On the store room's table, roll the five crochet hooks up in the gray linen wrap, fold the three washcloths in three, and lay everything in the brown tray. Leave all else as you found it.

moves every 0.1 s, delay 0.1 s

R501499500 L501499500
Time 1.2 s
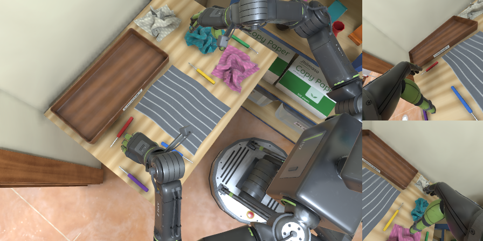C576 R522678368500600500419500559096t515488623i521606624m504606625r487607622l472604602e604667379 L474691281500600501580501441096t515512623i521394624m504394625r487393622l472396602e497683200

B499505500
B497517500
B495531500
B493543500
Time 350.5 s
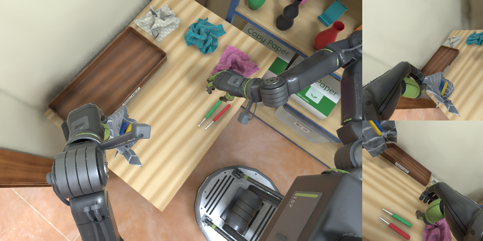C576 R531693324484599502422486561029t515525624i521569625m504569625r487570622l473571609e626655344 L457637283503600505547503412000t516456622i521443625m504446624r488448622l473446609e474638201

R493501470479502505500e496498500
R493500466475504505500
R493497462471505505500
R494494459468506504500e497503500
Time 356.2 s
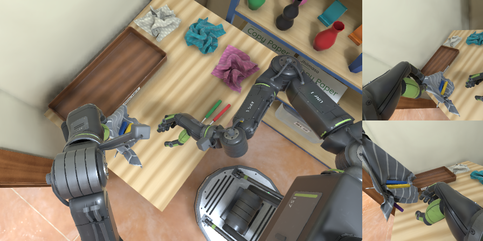C576 R487685287429564471462500593032t515524624i521570625m504570625r487571622l473572609e578672334 L457637283503600505547503412000t516456622i521443625m504446624r488448622l473446609e474638201

R477510489497503508500e485513486
R481513492498503508500
R485512495498502507500
R489511496498502505500
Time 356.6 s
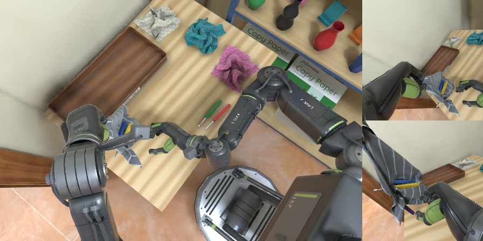C576 R476689282421554472466499594032t515524624i521570625m504570625r487571622l472573609e571678327 L457637283503600505547503412000t516456622i521443625m504446624r488448622l473446609e474638201

R494506498
hold
hold
hold
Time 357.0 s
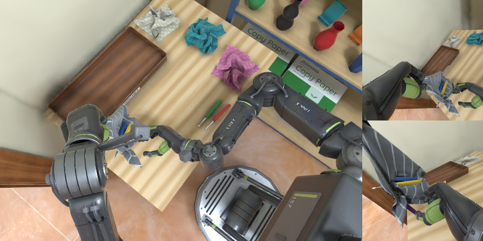C576 R472692281418550473468500595032t515524624i521570625m504570625r487571622l472573609e570682325 L457637283503600505547503412000t516456622i521443625m504446624r488448622l473446609e474638201

hold
hold
R502499501
hold
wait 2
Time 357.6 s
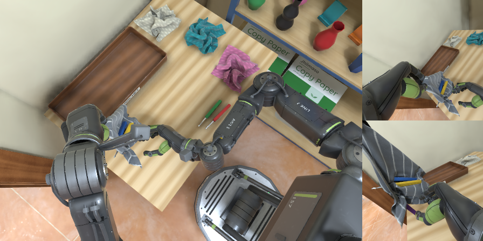C576 R472692281418551473468500595032t515524624i521570625m504570625r487571622l472573609e570682325 L457637283503600505547503412000t516456622i521443625m504446624r488448622l473446609e474638201

hold
hold
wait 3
R500501499
R498504498i500499500
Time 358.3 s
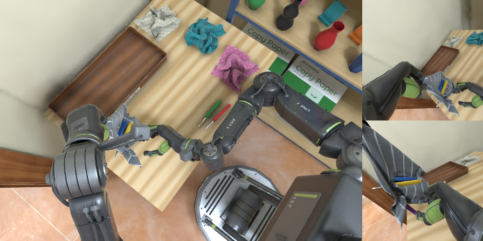C576 R472692281418551473468500595032t515524624i521570625m504570625r487571622l472573609e570682325 L457637283503600505547503412000t516456622i521443625m504446624r488448622l473446609e474638201

R496506496i499500500
R495507495i500499500r500499500l500499500
R493508495t501504500i500497500m500499500
R492508495t500499500i500499500m501500500
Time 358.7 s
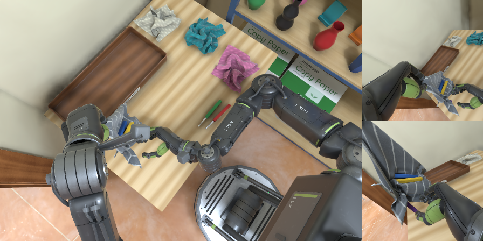C576 R470696280418551473468500595031t515524624i521570625m504570625r487571622l472573609e569684323 L457637283503600505547503412000t516456622i521443625m504446624r488448622l473446609e474638201

R491507494500500501500t501503500i500498500m500499500l500499500e493502493
R490507495t500498500i499500500m500501500r500499500e492501493
R489506495t500504500i500497500m500499500r500493500l500493500e492502492
R489505494t500498500i500499500m500501500r500498500l500498500e492502492
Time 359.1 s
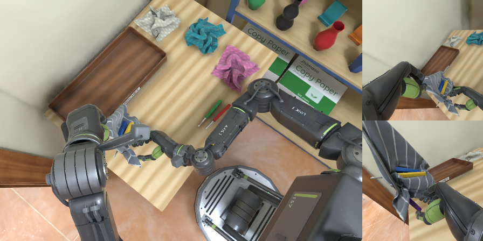C576 R466699278418550473468499595028t515525624i521568625m504570625r487570622l472572609e566684320 L457637283503600505547503412000t516456622i521443625m504446624r488448622l473446609e474638201

R490503495t500503500i500497500m500499500r500495500l500495500
R491502496t500499500i500502500m500498500r500503500l500503500
R492501497m500498500
R494501498
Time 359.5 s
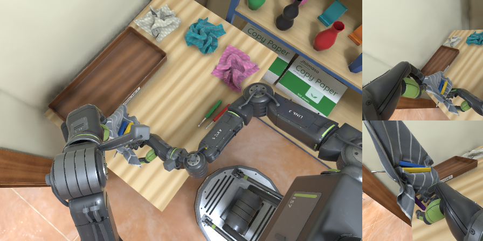C576 R461701275418550473468499595026t515526624i521566625m504569625r487566622l472568609e562685316 L457637283503600505547503412000t516456622i521443625m504446624r488448622l473446609e474638201

hold
R500499500
hold
hold
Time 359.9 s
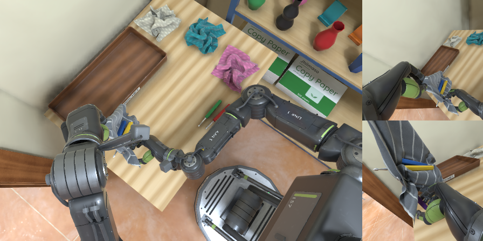C576 R459702275418550473468499595028t515525624i521568626m504568625r487569622l472571609e562685316 L457637283503600505547503412000t516456622i521443625m504446624r488448622l473446609e474638201

hold
hold
hold
hold
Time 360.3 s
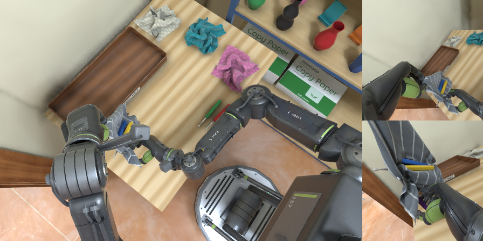C576 R459702275418550473468499595028t515525624i521568626m504568625r487569622l472571609e562685316 L457637283503600505547503412000t516456622i521443625m504446624r488448622l473446609e474638201

hold
hold
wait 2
Rt500502500i500497500m500497500r500497500l500497500
Ri500498500m500499500r500494500l500494500
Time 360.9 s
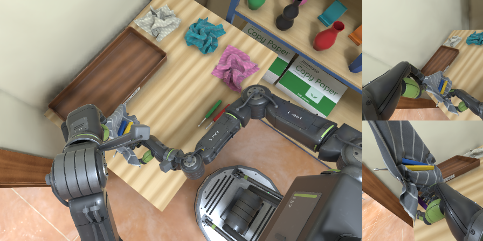C576 R459702275418550473468499595028t515525624i521568626m504568625r487569622l472571609e562685316 L457637283503600505547503412000t516456622i521443625m504446624r488448622l473446609e474638201

Rt500501501i500498500m500498500r500498500l500498500
Rt500502500i500498500r500495500l500495500
Rt500501500i500497500m500498500r500499500l500499500
Rt500503500m500499500r500496500l500496500
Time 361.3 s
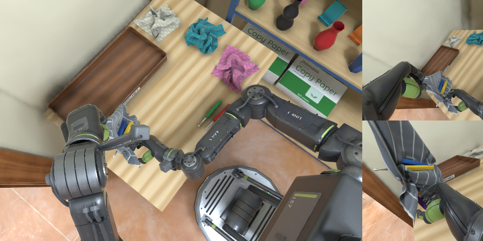C576 R459702275418550473468499595023t515527624i521565626m504566625r487563622l472565609e562685316 L457637283503600505547503412000t516456622i521443625m504446624r488448622l473446609e474638201

Rt500506499i500496499m500498500r500497500l500497500
Rt500501500i500499500m499500500
Rt500504499i500497499m500498500r500497500l500497500
Rt500499500i500501500m500500501
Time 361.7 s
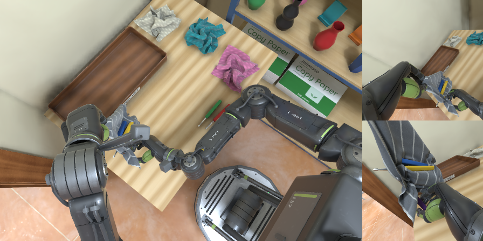C576 R459702275418550473468499595017t515531624i521562625m504564625r487560622l472562609e562685316 L457637283503600505547503412000t516456622i521443625m504446624r488448622l473446609e474638201

Rt500503500i500498500m500499500
Rt501507498i500497499m500498499
Rt500500501i500499501m500497500r500502500l500503500
Rt500499500i500501500m500499500r500499500l500499500
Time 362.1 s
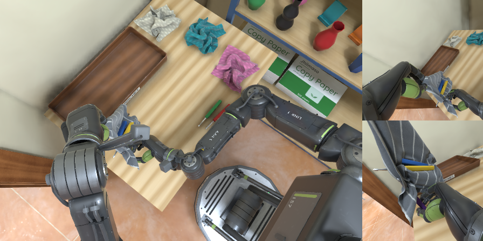C576 R459702275418550473468499595011t516535623i521559625m504563625r487558622l472560609e562685316 L457637283503600505547503412000t516456622i521443625m504446624r488448622l473446609e474638201

Rt500502500i500499500m500498500r500498500l500498500
Rt500509498i500495499m500497499r500496500l500496500
Rt500500501i500499501m500498500r500500499l501500500
Rt500499500i500501500r500498499l500498500
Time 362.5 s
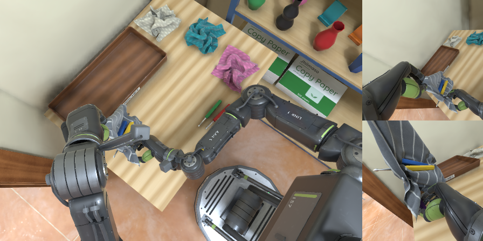C576 R459702275418550473468499595009t516536623i521559625m504561625r487557622l472559609e562685316 L457637283503600505547503412000t516456622i521443625m504446624r488448622l473446609e474638201

Rt500504499i500498499m500497499r500498500l500498500
Rt500509497i500495498m500496498r500497500l500497500
Rm500496499
hold
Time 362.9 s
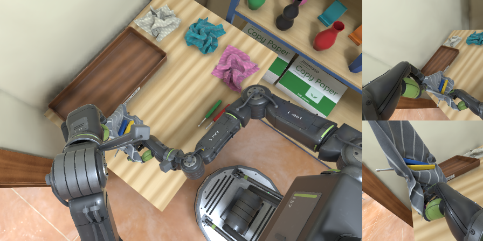C576 R459702275418550473468499595006t516537623i521556624m504560625r487554622l472557610e562685316 L457637283503600505547503412000t516456622i521443625m504446624r488448622l473446609e474638201

hold
hold
hold
hold
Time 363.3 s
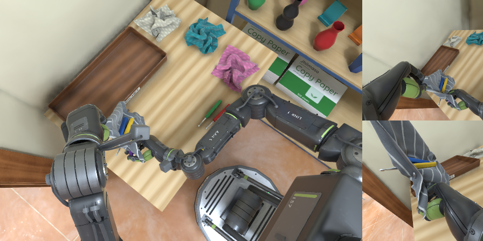C576 R459702275418550473468499595005t516538623i521555624m503560626r487554621l473556609e562685316 L457637283503600505547503412000t516456622i521443625m504446624r488448622l473446609e474638201

hold
hold
hold
hold
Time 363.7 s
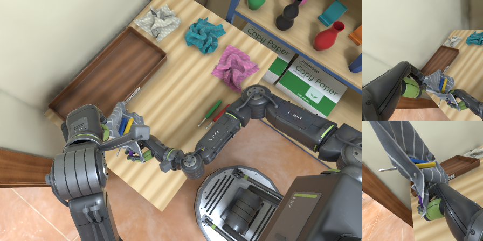C576 R459702275418550473468499595005t516538623i521555624m503560626r487554621l473556609e562685316 L457637283503600505547503412000t516456622i521443625m504446624r488448622l473446609e474638201

hold
hold
R501501500
R501503500
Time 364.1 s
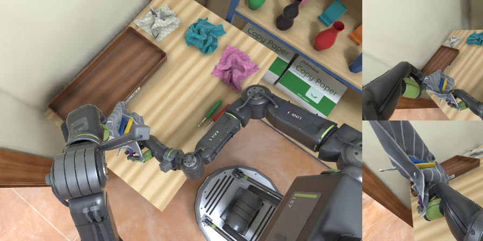C576 R459702275418550473468499595005t516538623i521555624m503560626r487554621l473556609e562685316 L457637283503600505547503412000t516456622i521443625m504446624r488448622l473446609e474638201

R502505499
R502506499
R501507500
R501508500
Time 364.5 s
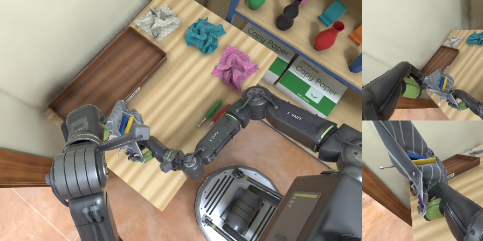C576 R459704275418550473468499595005t516538623i521555624m503560626r487554621l473556609e562687315 L457637283503600505547503412000t516456622i521443625m504446624r488448622l473446609e474638201

R501509500e501502499
R502509500t500504499i500499500e500501499
R501509500t499503499i500500501m501497499
R501510500
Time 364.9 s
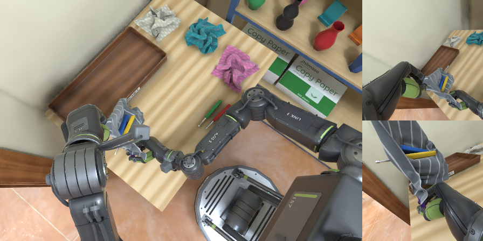C576 R459708275418550473468499595005t516538623i521556624m504560626r487554621l473556609e563688315 L457637283503600505547503412000t516456622i521443625m504446624r488448622l473446609e474638201

R501509500i500499500l500499500
R502508500m500497499r500499500
R502508500
R501507500
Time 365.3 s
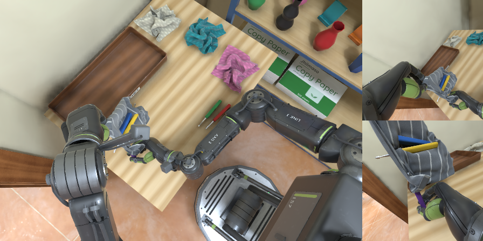C576 R459713275418550473468499595005t516538623i521556625m504560626r487553621l473555609e564690314 L457637283503600505547503412000t516456622i521443625m504446624r488448622l473446609e474638201

R501506500
R501504499
R501502500
hold
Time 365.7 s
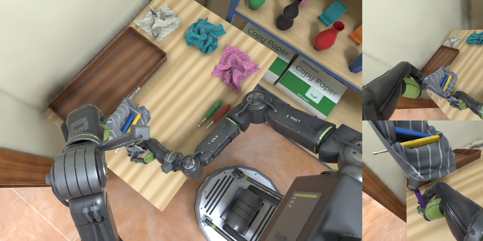C576 R459715275418550473468499595005t516538623i521556625m504560626r487553621l473555609e564691313 L457637283503600505547503412000t516456622i521443625m504446624r488448622l473446609e474638201

hold
hold
hold
hold
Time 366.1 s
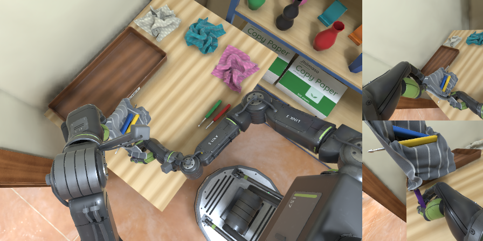C576 R459715275418550473468499595005t516538623i521556625m504560626r487553622l473555609e564692313 L457637283503600505547503412000t516456622i521443625m504446624r488448622l473446609e474638201

Rt500504499
hold
hold
hold
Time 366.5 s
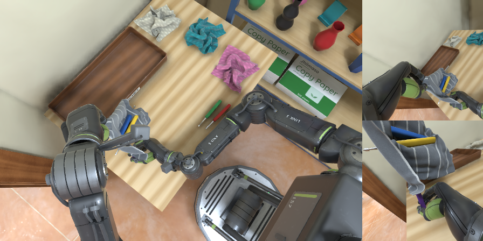C576 R459715275418550473468499595005t516538623i521556625m504560626r487553622l473555609e564692313 L457637283503600505547503412000t516456622i521443625m504446624r488448622l473446609e474638201

hold
hold
hold
hold
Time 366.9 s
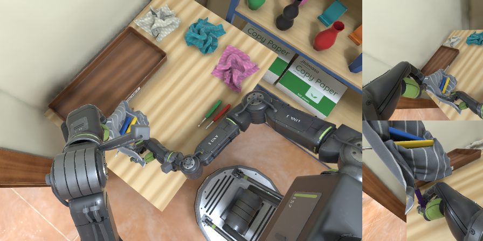C576 R459715275418550473468499595005t516538623i521556625m504560626r487553622l473555609e564692313 L457637283503600505547503412000t516456622i521443625m504446624r488448622l473446609e474638201

hold
hold
hold
hold
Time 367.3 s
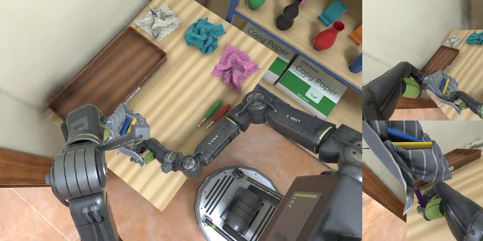C576 R459715275418550473468499595005t516538623i521556625m504560626r487553622l473555609e564692313 L457637283503600505547503412000t516456622i521443625m504446624r488448622l473446609e474638201

hold
hold
hold
Ri500498499
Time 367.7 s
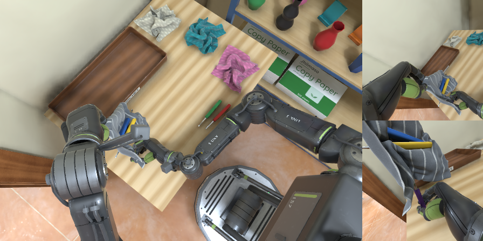C576 R459715275418550473468499595005t516538623i521556625m504560626r487553622l473555609e564692313 L457637283503600505547503412000t516456622i521443625m504446624r488448622l473446609e474638201

hold
hold
hold
hold
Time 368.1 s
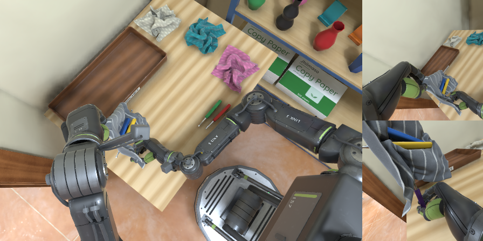C576 R459715275418550473468499595005t516538623i521555624m504560626r487553622l473555609e564692313 L457637283503600505547503412000t516456622i521443625m504446624r488448622l473446609e474638201

hold
hold
hold
hold
hold
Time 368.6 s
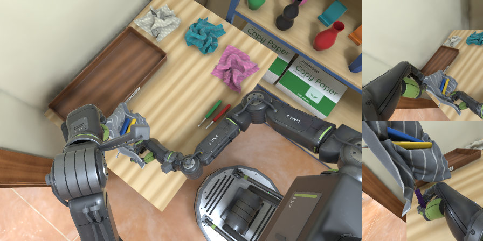C576 R459715275418550473468499595005t516538623i521555624m504560626r487553622l473555609e564692313 L457637283503600505547503412000t516456622i521443625m504446624r488448622l473446609e474638201

hold
hold
hold
hold
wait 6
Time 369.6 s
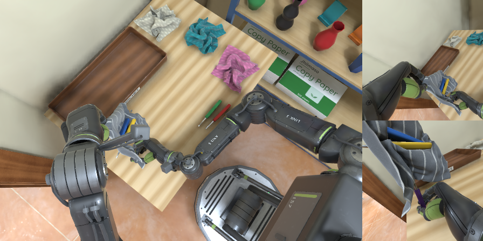C576 R459715275418550473468499595005t516538623i521555624m504560626r487553622l473555609e564692313 L457637283503600505547503412000t516456622i521443625m504446624r488448622l473446609e474638201

hold
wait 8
Rt501505499m500498500
hold
hold
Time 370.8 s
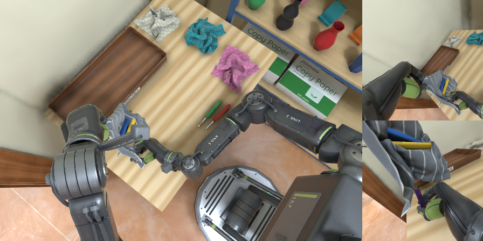C576 R459715275418550473468499595005t517538623i521555624m504560626r487553622l473555609e564692313 L457637283503600505547503412000t516456622i521443625m504446624r488448622l473446609e474638201

hold
hold
hold
hold
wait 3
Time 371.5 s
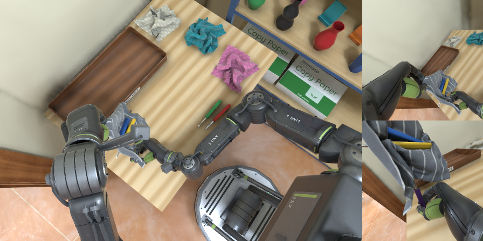C576 R459715275418550473468499595004t517538624i521555624m504560626r487553622l473555609e564692313 L457637283503600505547503412000t516456622i521443625m504446624r488448622l473446609e474638201

L502498500
R502499500 L502496500
R502500500 L502494500
R502501500 L502491500
R502502500t499505499m500497499l500499500 L502489500
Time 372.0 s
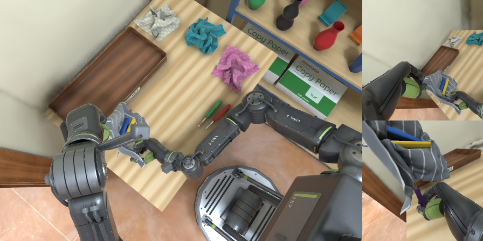C576 R459716275418550473468499595004t517538624i521555624m504560626r487553622l473555609e565692313 L457636283503600505547503412000t516456622i521443625m504446624r488448622l473446609e474637202

R503502501 L502488500
R503502501 L502488500
R503502500 L502488500500501500500
R502503500 L502487499
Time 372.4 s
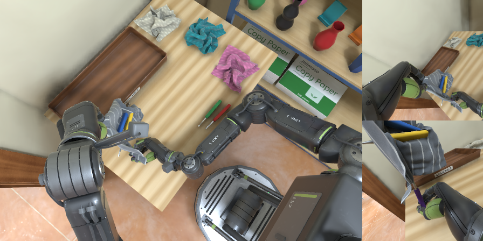C576 R460717275418550473468499595004t517538624i521555624m504560626r487553622l473554609e565692313 L457631283503600505547503412000t516456622i521443625m504446624r488448622l473446609e475634203

R502503500 L501488499
R502502500e499498501 L502489500
R502500501 L502491500
R502500501 L502493500499500500500
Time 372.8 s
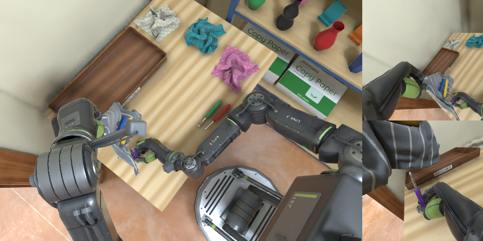C576 R460718275418550473468499595004t517538624i521555624m504560626r487553622l473554609e566693313 L457627283503600505546503411000t516456622i521443625m504446624r488448622l473446609e477630204

L501495500
hold
hold
hold
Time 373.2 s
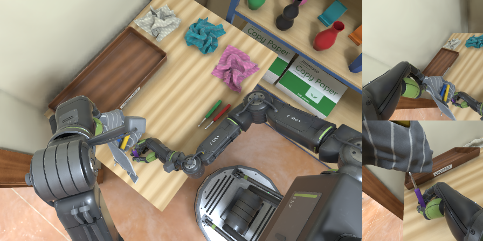C576 R461719276418550473468499595004t517538624i521555624m504560626r487553622l473554609e566693314 L457625283503600504546502411000t516456622i521443625m504446624r488448622l473446609e478629205

hold
L502499500
L503499500
Rt499506498m500496499
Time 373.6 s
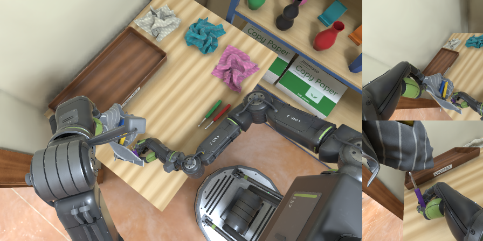C576 R461719276418550473468499595004t517538624i521555624m504560626r487553622l473554609e566693314 L457625283503600504546502411000t516456622i521443625m504446624r488448622l473446609e478629205

L502499500
hold
hold
L502499500
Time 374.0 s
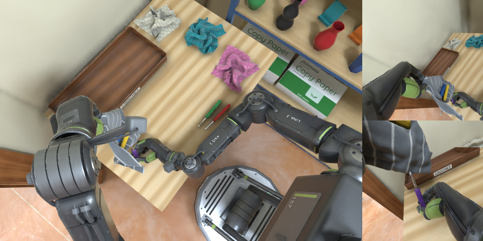C576 R461719276418550473468499595004t517539624i521555624m504559627r487553622l473554609e566693314 L457625283503600504546502411000t516456622i521443625m504446624r488448622l473446609e478629205

hold
hold
hold
hold
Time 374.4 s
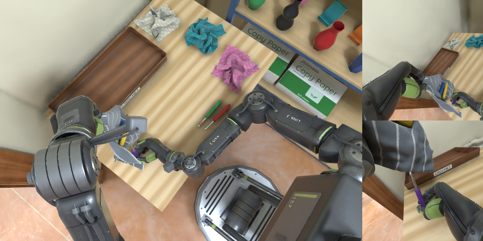C576 R461719276418550473468499595004t517539624i521555624m504559627r487553622l473554609e566693314 L457625283503600504546502411000t516456622i521443625m504446624r488448622l473446609e478629205

hold
hold
hold
hold
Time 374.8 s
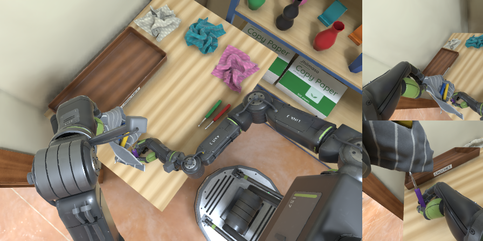C576 R461719276418550473468499595004t517539624i521555624m504559627r487553622l473554609e566693314 L457625283503600504546502411000t516456622i521443625m504446624r488448622l473446609e478629205

hold
hold
hold
hold
